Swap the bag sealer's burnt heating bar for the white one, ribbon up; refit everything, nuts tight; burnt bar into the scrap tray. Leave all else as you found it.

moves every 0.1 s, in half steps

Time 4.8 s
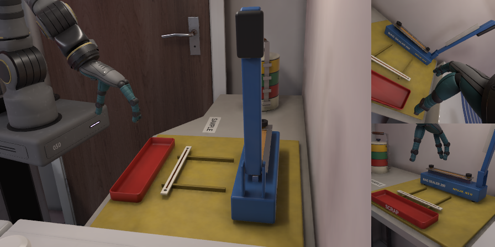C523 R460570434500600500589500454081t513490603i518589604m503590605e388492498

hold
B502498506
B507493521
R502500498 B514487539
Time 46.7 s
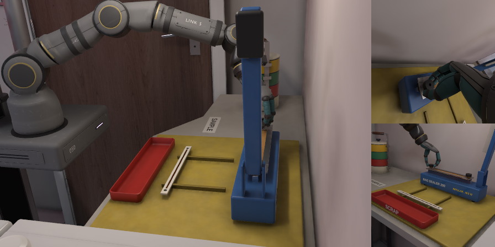C523 R542594471500600501537501407023t512521605i517557605m503556605e453530498

R500494500t501507498i500496499m500499499
R500492498500480500500t502515496i500492498m500498499
R500494498500438500500t502521493i500488496m500495498
R499494496500408498500i500488496
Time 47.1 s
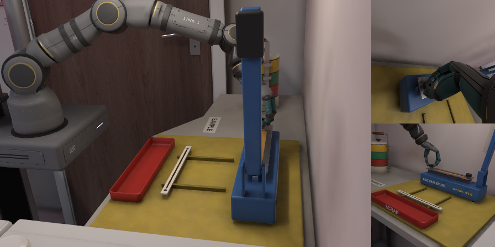C523 R542594471499600501546501411019t512524604i518556605m503554604e451528498

R500494498500400498500t502520493i500487496m500495498
R500494498500420498500
R500494500500452498500i499487496
R500494500500478498500
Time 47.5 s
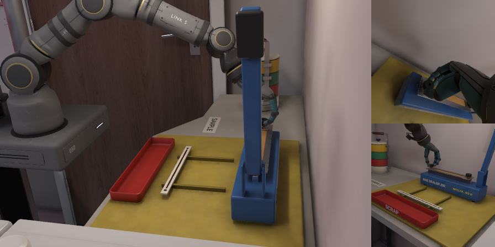C523 R542594471500600500582500443018t512524604i518556605m503553604e446518491

hold
hold
hold
R500496498500484500500
R500496498500466502500
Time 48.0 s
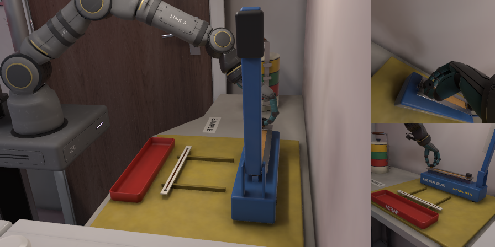C523 R542594471500600500585500447018t512524604i518556605m503554604e445518490

R498496498500440502500
R498498498502422502500
R498496498502418500500
R500496498502426498500
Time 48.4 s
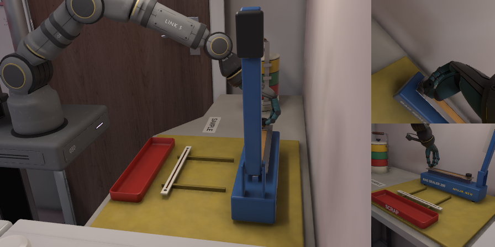C523 R542594471499600500599501484018t512525604i518557605m503554604e443517477

R500494498502450498500
Rt502515495i499488496m501497499
Rt501512497i499490497
hold
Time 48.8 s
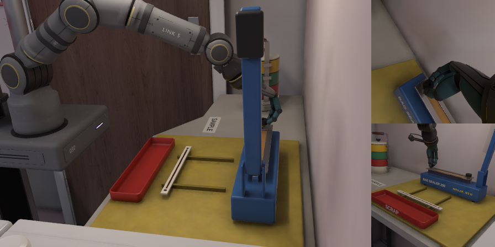C523 R542594471500600500600500506018t513524604i517557605m503554604e442520469

R498496500m500497499
Rt501513496
R498496500500492500500t502516495i500488497m500496499
R500496498500478500500t502518494i500487496
R500496498500452500500t502519493i500486495m500495498
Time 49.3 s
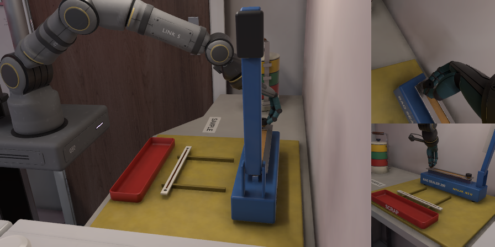C523 R542594471500600500600500510018t513524604i518557605m503554605e442520468

R500496500500424500500
R500496498500410500500
R500496498502410500500
R498496498502430498500
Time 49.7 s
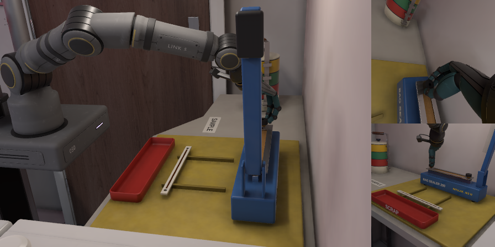C523 R542594471499600500585501553018t512525604i518556605m503553604e445533459

hold
R498496498500482498500
hold
hold
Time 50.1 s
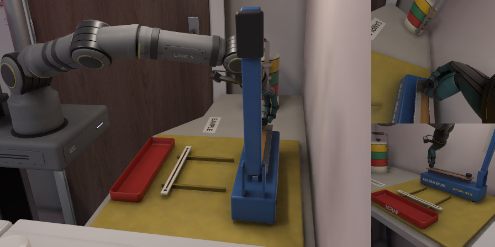C523 R542594471500600500574500568017t513525604i518557605m503554604e447538459

hold
R498498500t501513496i499489497m501497499
R498502500500508500500t500505499i500496499m500499500
R498502500500540502500t500499500i500501500m500501500
R498502500500578502500t500499500i500502500m500501500
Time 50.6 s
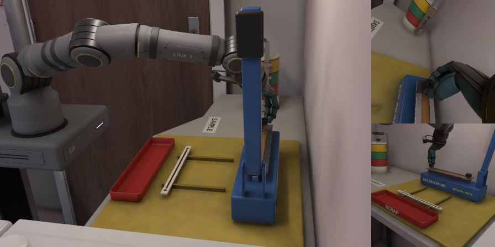C523 R542594471500600500578500563019t512524604i519557605m503554604e446536459

R496504503498612502500t501499500i500502500m500502500
R496504503498630500500t501498500i500503500m500503500
R498502500500638498500t501497500i500504500m500504500
R499494496499642496500i500502500m500503500
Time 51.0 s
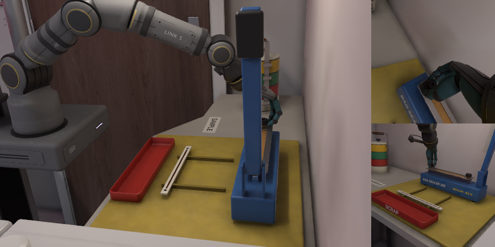C523 R542596472497600500600503499025t512522604i519561605m503558605e444520472

R501488494499644496500i500499500e522494654
R503486495497642496500t500503500i499498500m501499500e530532629
R504488497495636497500t500505500i499496500m501496500e541566595
R502492502493622497500i499496500e546586564
